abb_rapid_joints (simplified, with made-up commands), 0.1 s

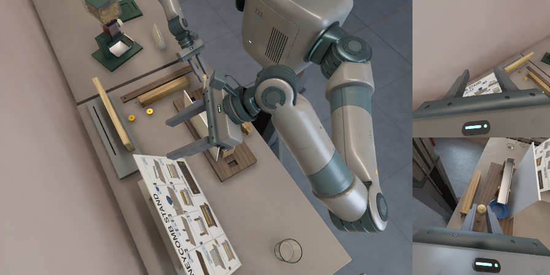R joints 43 87 -104 141 -107 20 -49, 214 -229 171, 1 70 -71, 100 -2 -1, 27. L joints 87 43 -47 122 -104 88 39, 619 135 639, 63 -44 -64, -58 -82 0, 73. Torso joints 925. Base. Camera 728 370 1178, -28 -32 -91, -76 65 1
T_ROB_R: MoveAbsJ [43.1,86.6,-103.8,141.3,-106.6,20.2,-49.5], v10, fine, tool0;
T_ROB_R: g_MoveTo 27.0;
T_ROB_L: MoveAbsJ [87.0,42.8,-46.9,121.8,-103.7,88.4,38.7], v10, fine, tool0;
T_ROB_L: g_MoveTo 73.1;
Set_torso [925.4];
Set_base [0.0,0.0,0.0];

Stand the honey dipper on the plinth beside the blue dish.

T_ROB_R: MoveAbsJ [43.0,86.6,-103.7,141.4,-107.0,20.4,-49.2], v10, fine, tool0;
T_ROB_R: g_MoveTo 22.1;
